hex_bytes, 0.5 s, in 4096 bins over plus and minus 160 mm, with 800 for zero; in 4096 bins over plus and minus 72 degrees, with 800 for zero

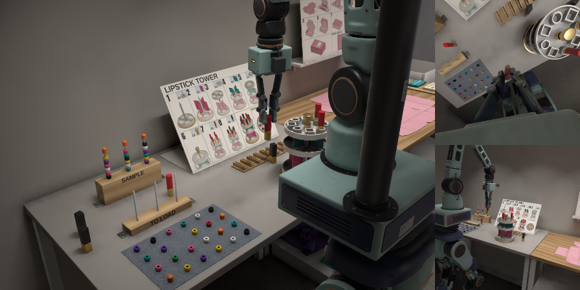R 124 414 1045, -1 100 -1, 90 1 43, 17. Base. Camera 1408, -1 43 90, 100 3 0

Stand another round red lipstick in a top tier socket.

97DD56768800800800FFF800800800
